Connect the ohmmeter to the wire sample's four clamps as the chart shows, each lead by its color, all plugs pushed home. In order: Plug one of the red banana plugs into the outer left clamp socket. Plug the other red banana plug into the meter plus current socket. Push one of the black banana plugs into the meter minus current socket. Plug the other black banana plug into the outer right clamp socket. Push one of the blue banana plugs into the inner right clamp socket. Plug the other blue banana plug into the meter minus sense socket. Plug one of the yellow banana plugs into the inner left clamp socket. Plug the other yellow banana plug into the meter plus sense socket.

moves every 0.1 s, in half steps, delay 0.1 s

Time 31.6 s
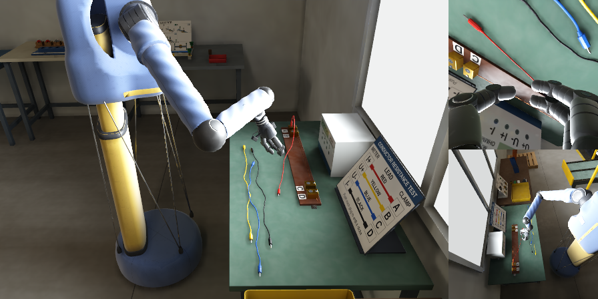C531 R558741632541591497463520591025t500475659i515523660m485523660e481657534

R497506468520556510500e516460486
R496506470519556507500e520454487
R499506468517558507500e516462488
R498506470516558509500e517464490
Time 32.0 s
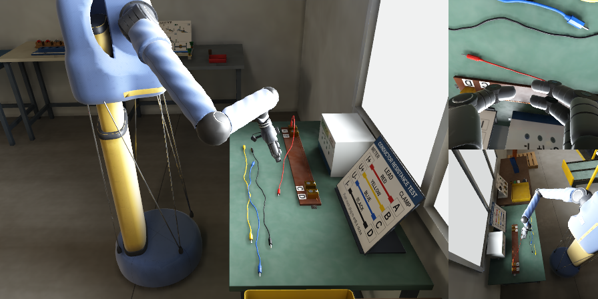C531 R558743624534594494504505600025t500475659i515523660m485523660e485649531

R496508472514558508500e516470494
R498506470513560506500e517466492
R498508470513560506500e510472493
R497508472513560506500e514468494
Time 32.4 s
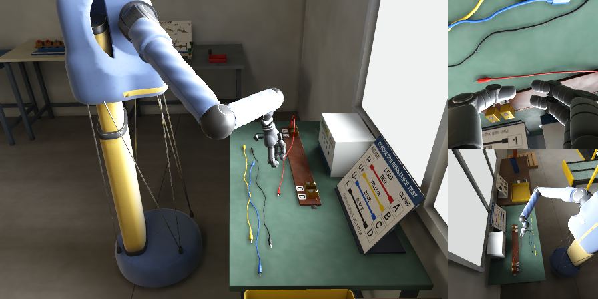C531 R558746618526596491546496589025t500475659i515523660m485523660e489642530

R497508474510558507500e513476498
R499508473509558505500e515472498
R497510472507560504500e511476497
R499510468507562504500e511480499
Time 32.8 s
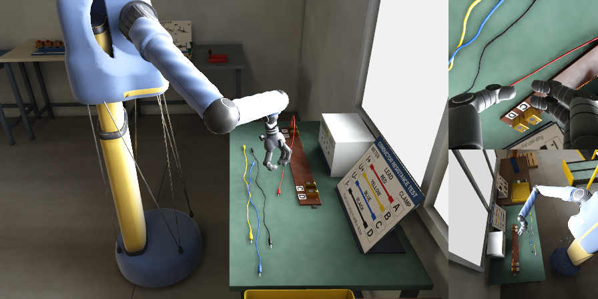C531 R558748611518598489579492561025t500475659i515523660m485523660e492637529

R497510468507560506500e511480499
R497510468505560504500e508486500
R496512470503560503500e512480501
R499516468501560502500e512486503
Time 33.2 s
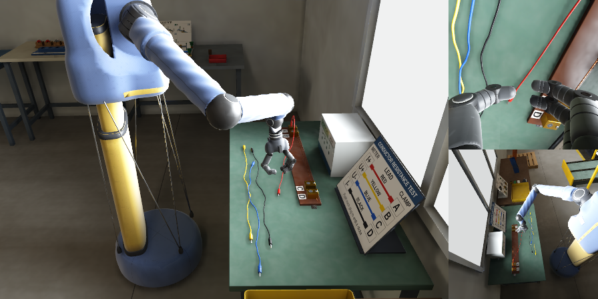C531 R557751604510599487598493520025t500475659i515523660m485523660e494633529

R499518468499556502500e505498504
R496526470499542502500
R496532472500526500500
R496528478500512500500
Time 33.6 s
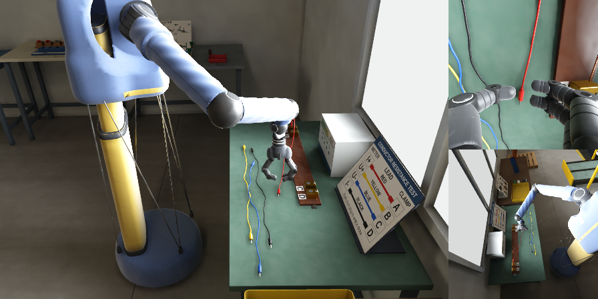C531 R557757597503599485599494484025t500475659i515523660m485523660e495632530

R496520484
R497510495
R498504499
hold
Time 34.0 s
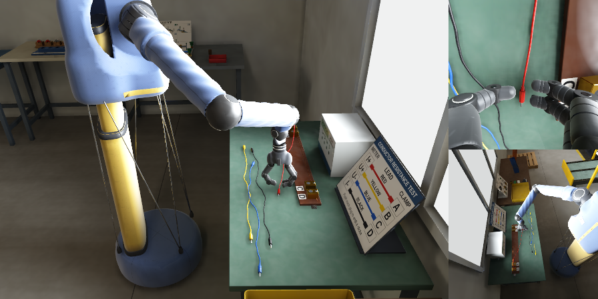C531 R557761595503599485598494481025t500475659i515523660m485523660e494633529

hold
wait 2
R496500499498498499500
R495504496498496499500
R495506495
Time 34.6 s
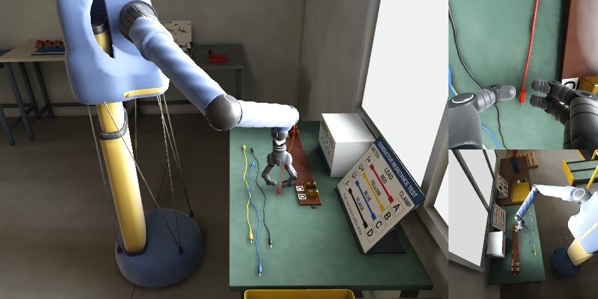C531 R557762594503599485598494482025t500475659i515523660m485523660e494633529

R496506493501498498500
R498506493
R498506493
R497506495
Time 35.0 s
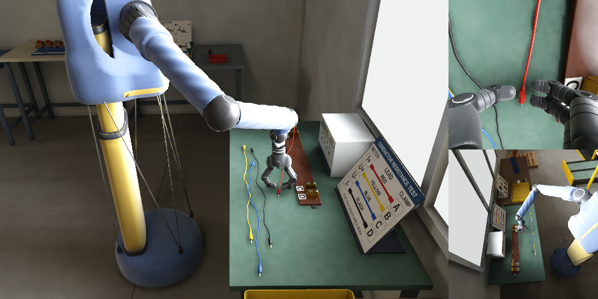C531 R557764592504599485598493483025t500475659i515523660m485523660e493634528

R497504495
R497504495
R497504495
R497502497
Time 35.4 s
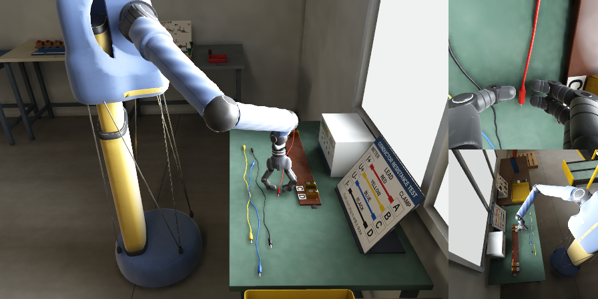C531 R557766591504599485598493483025t500475659i515523660m485523660e492634528

R499502498
R499502498
R497502497
R498496501
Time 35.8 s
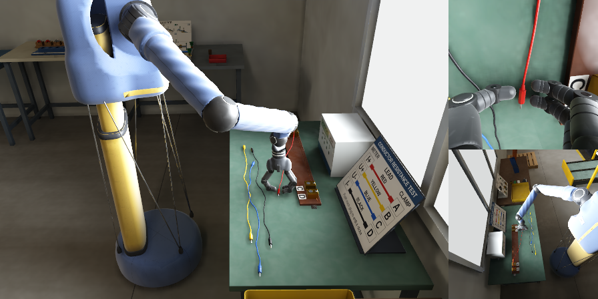C531 R557767590504599485598493483025t500476658i515523660m485523660e491634528

hold
hold
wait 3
R498494501t500505500i500495500m500495500
hold
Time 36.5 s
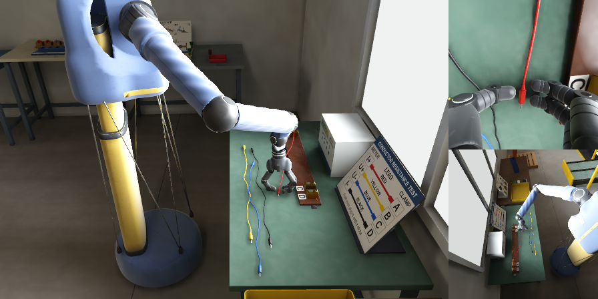C531 R556766590504599485598493483025t500476659i515523660m485523660e491634528

Rt500505500i500495500m500495500
Rt500503500i500495500m500495500
Rt500503500i500495500m500495500
Rt500503500i500495500m500495500
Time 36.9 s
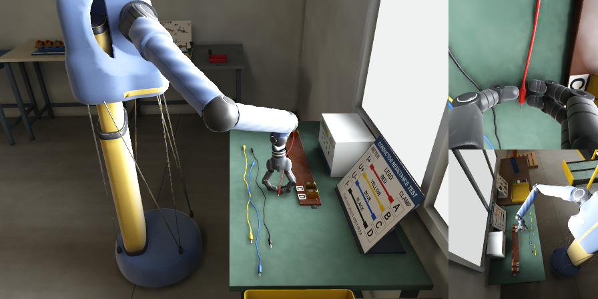C531 R556766590504599485598493483012t500481659i515517660m485517660e491634528

Rt500504500i500495500m500495500
Rt500504500i500495500m500495500
Rt500504500i500495500m500495500
R498496501t500500499i500499499m500499499
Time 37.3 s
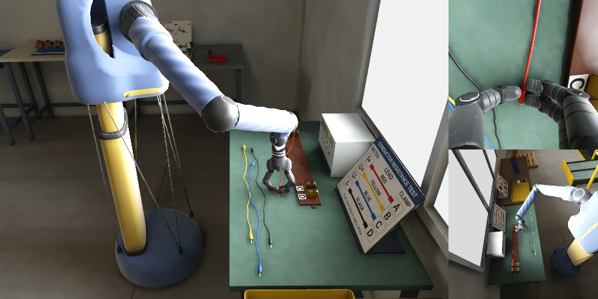C531 R557766590504599485598493483004t500485659i515512661m485512661e491634528

Rt500505496i500495497m500495497
Rt500510494i500492495m500491495
Rt500514492i500489494m500488494
hold
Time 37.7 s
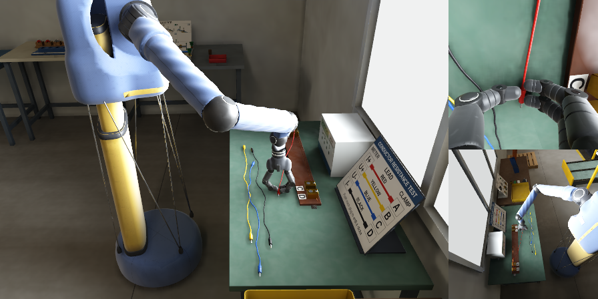C531 R556766590504599485598493483003t500485659i515510660m485512661e491634528

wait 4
R499498502
hold
hold
R499486502
R499472502
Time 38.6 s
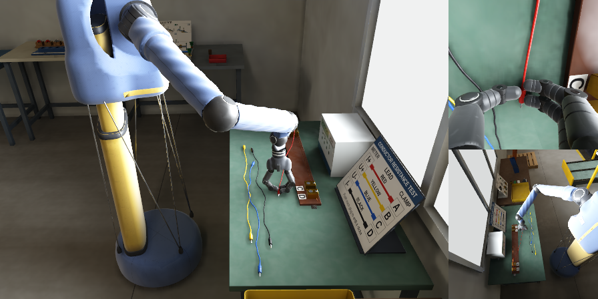C531 R557766590504599485598493483003t500485659i515509660m485512661e491634528

R498452501
R499440504499498502500
R510432517499486502500
R521434537501470502500
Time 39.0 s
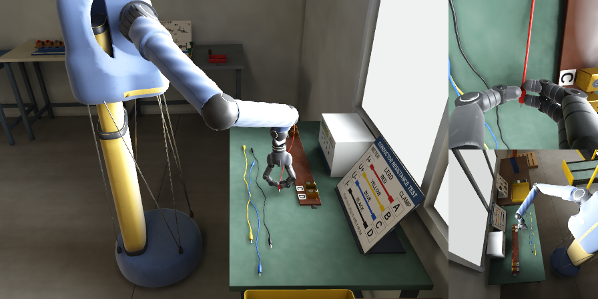C531 R557758590504599485598493484003t500485659i515509660m485512661e491630526

R531444552501456504500e542468520
R539456561500448506500e555468532
R544464566501444504500e556468537
R539474567501444504500e552476538
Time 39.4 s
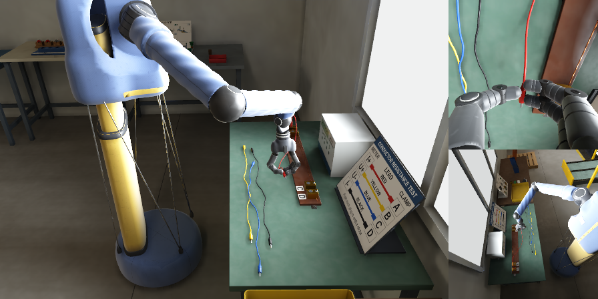C531 R563746600506599487599496513003t500485659i515509660m485512661e499625530

R538478563501444502500
R538482565501444502500
R538488563499444502500
R540494565500444500500
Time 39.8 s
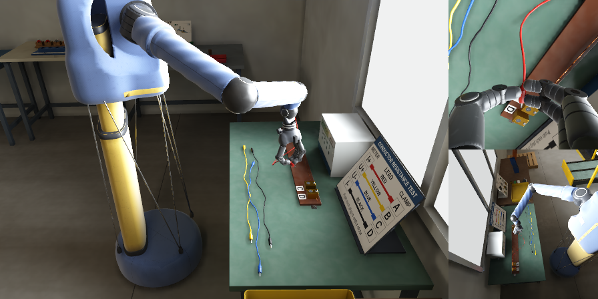C531 R572742614508599491585498552003t500485659i515509660m485512661e508622538

R539496567500444500500
R540496565498444499500e537500544
R540496565499444498500e537498546
R540496563499444498500
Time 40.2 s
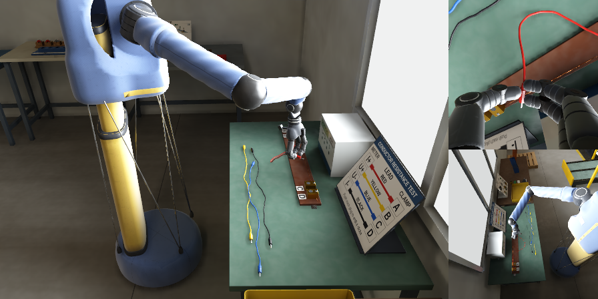C531 R581742628510599494557499582003t500485659i515509660m485512661e517623547

R538496563499444498500
R545496563499444498500
R555500555499450498500
R560504544499460498500
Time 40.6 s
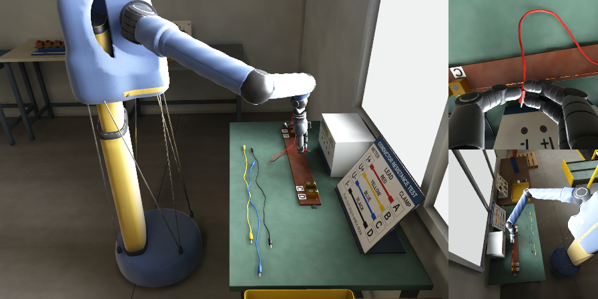C531 R591742641513599498519500598003t500485659i515509660m485512661e524622557

R559506527499476498500
R551504510e521498535
R535502502
R521500500
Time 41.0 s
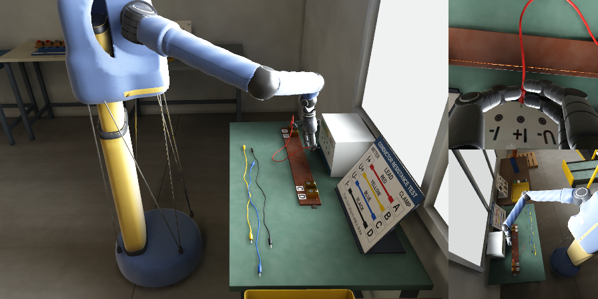C531 R603744647513599500499501600003t500485659i515509660m485512661e529622567

R506500500
hold
hold
hold
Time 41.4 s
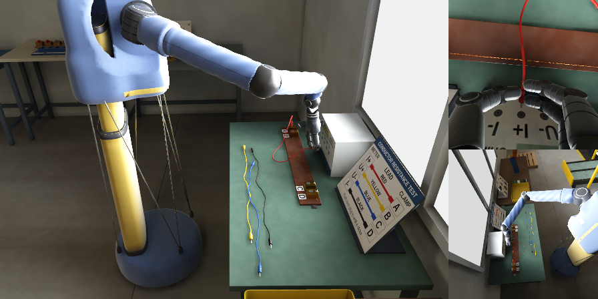C531 R607744647514599500499500600003t500485659i515509660m485512661e530622568

hold
R502494501
R506492502
R507490504
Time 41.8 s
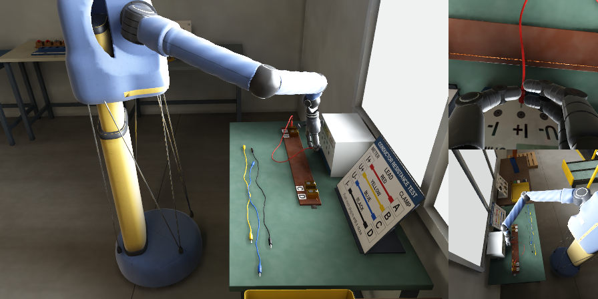C531 R607744647514599500499500600003t500485659i515509660m485512661e530622568

R507490504
R507490504
R508492502
R508496502
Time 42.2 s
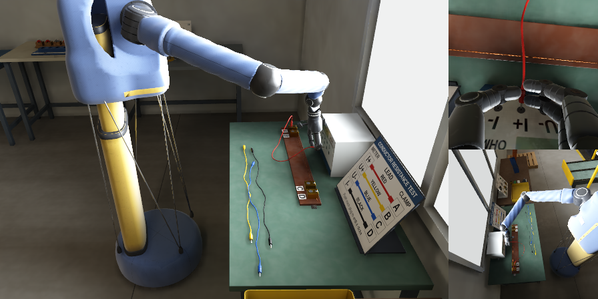C531 R609743647514599500500500600003t500485659i515509660m485512661e531622569

R506500502
R503502503
R504502501
R504500501
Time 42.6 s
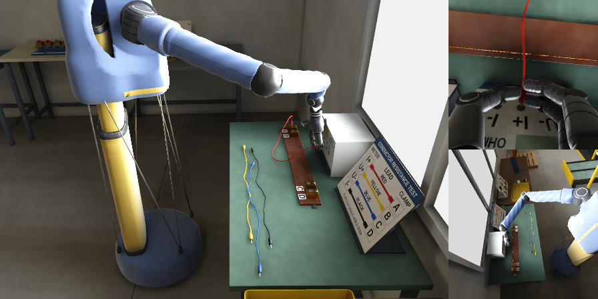C531 R611743647514599500499500600003t500485659i515509660m485512661e532622571

R504498501
R506496502
R506494502
R504494501
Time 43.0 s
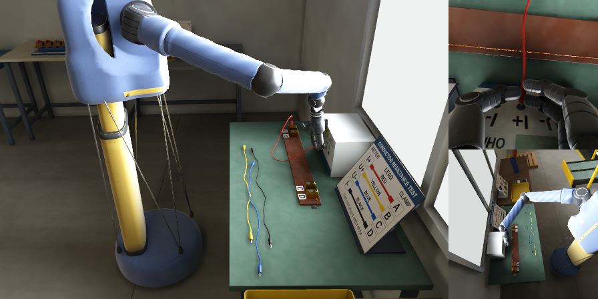C531 R612744647514599500500500600003t500485659i515509660m485512661e532622572

hold
hold
R504496501
R510496501
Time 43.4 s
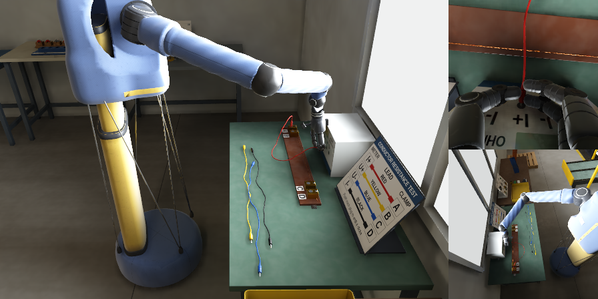C531 R613744647514599500500500600003t500485659i515509660m485512661e532622572

R514496502
R514496502
R512494501
R514494502
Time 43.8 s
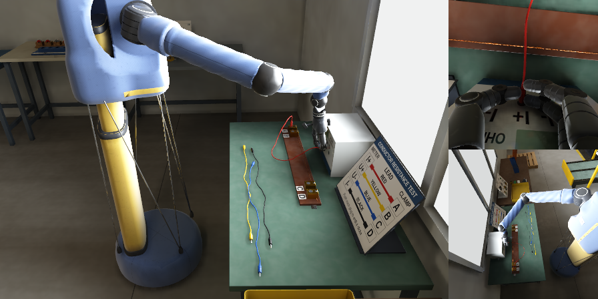C531 R615744647514599500499500600003t500485659i515509660m485512661e533622573

R514494502
hold
R510494503
hold
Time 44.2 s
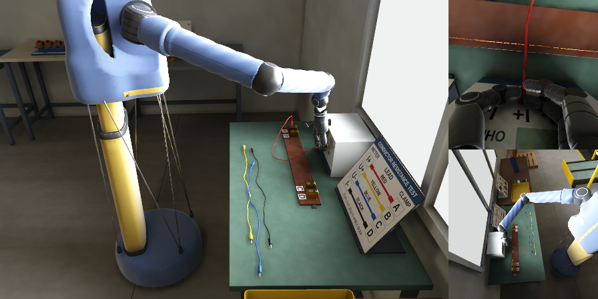C531 R616744647514599500499500600003t500485659i515509660m485512661e533622574

hold
R504494501
R499494502
R498494501
R495494503
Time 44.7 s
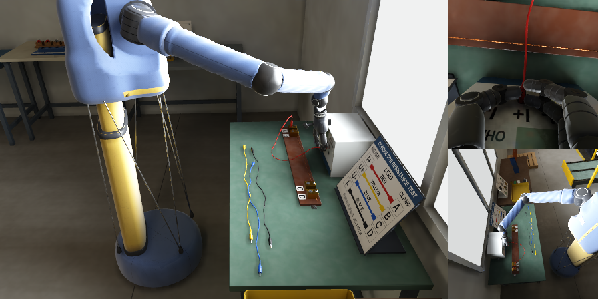C531 R616744647514599500500500600003t500485659i515509660m485512661e533622574

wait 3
R498494501
Rt500509494i500495497m500493495
Rt500499498i500505499m500502497
Rt500492501i500510500m500509499
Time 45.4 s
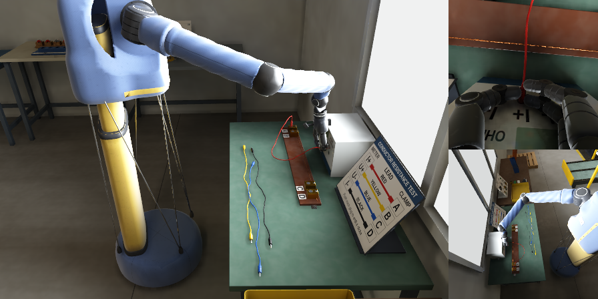C531 R616744647514599500500500600003t500485659i515509660m485512661e533622574

R499492502t500491500i500512501m500510500
Ri500509501m500508501
Rt500497499m500503500
hold
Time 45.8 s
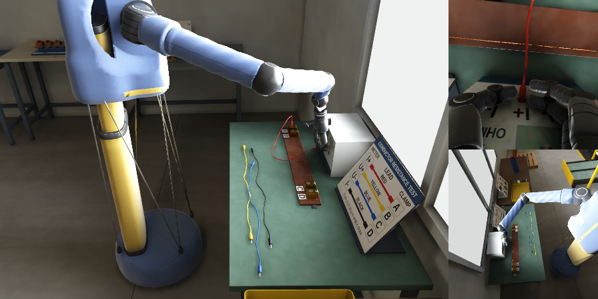C531 R616743647514599500500500600021t500477659i515521660m485521660e533622574

hold
hold
R491480502t500499500i500501500m500502500
R483462501500498500500
R462446504500494500500i500501500
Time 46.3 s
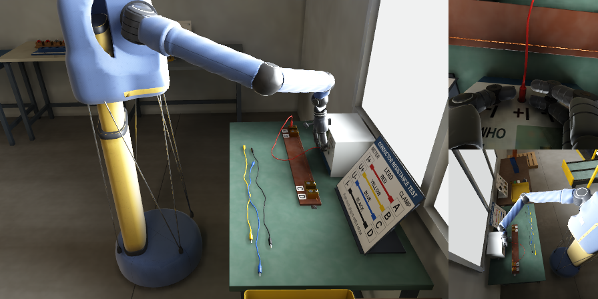C531 R616742647514599500499500600023t500476658i515522660m485522660e533622573

R438444507499488502500e489476466
R411464514497472503500e487480465
R390492521496456507500e484492468
R383510525498446508500e483502472
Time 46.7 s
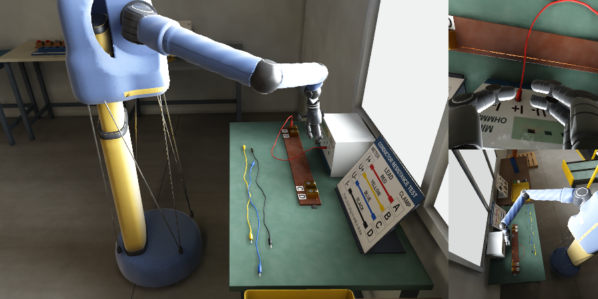C531 R604732649514599501489501599025t500476658i515523660m485524660e530616565

R387514526500444508500
R395514526500442508500
R405510527500440508500
R416506526500442508500
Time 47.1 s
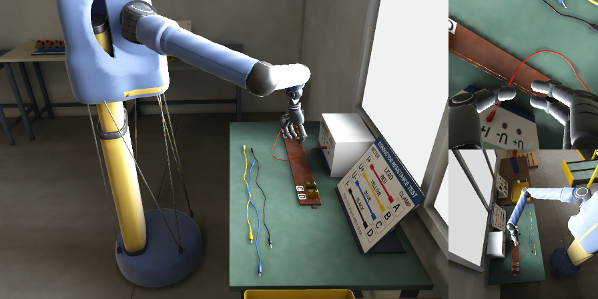C531 R581735654509600504451501587025t500476658i515523660m485524660e527617560

R423504528502442507500
R430506528503442505500e499500498
R432510526505442505500
R430518526505442505500
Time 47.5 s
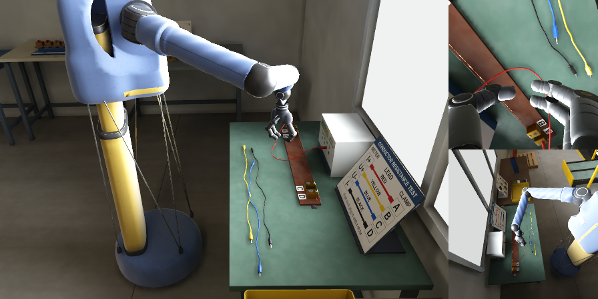C531 R564737659503600507419499559025t500476658i515523660m485524660e526617558

R424526524505442504500
R420538525505444504500
R418544526508444502500e495526505
R417554530508446502500e495532509
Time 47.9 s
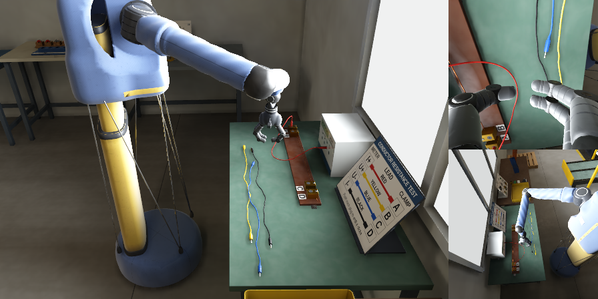C531 R549743664497599510402495520025t500476658i515523660m485524660e526620559

R420558531508452502500e496536513
R446556530506470502500e499536518
R471548527502486499500
R486534519
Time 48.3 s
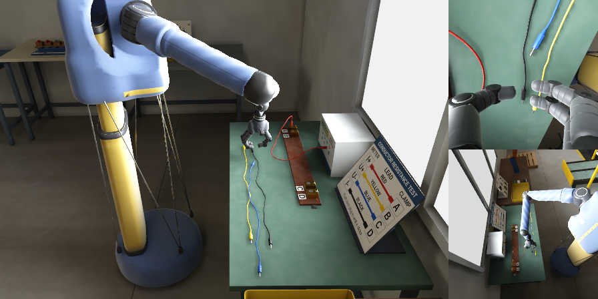C531 R534755671492599513401493486025t500476658i515523660m485524660e526627563

R492520514
R496510507502500501500
R497502503
hold
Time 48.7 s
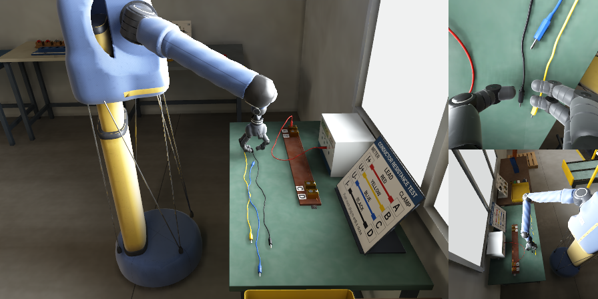C531 R532761674492599513401494484025t500476658i515523660m485524660e526631566

hold
hold
R499500504
R500504506498502499500
R500506508
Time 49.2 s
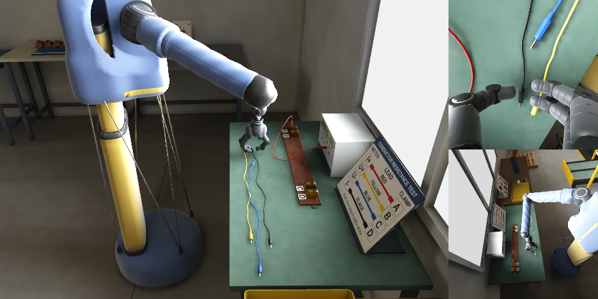C531 R532761674492599513401494484025t500476658i515523660m485524660e526631566

R499504510500502500500
R497504510
R495506509
R493506509
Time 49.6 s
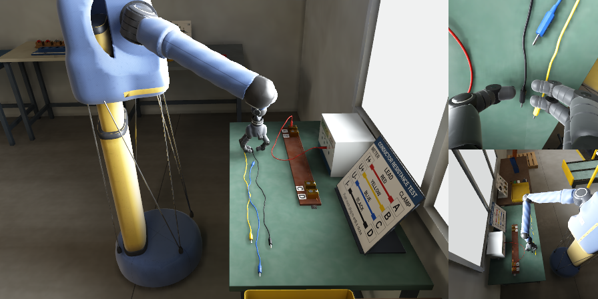C531 R533763675492599513401494485025t500476658i515523660m485524660e526633568

R495506509
R495506509
R495506509
R496506507
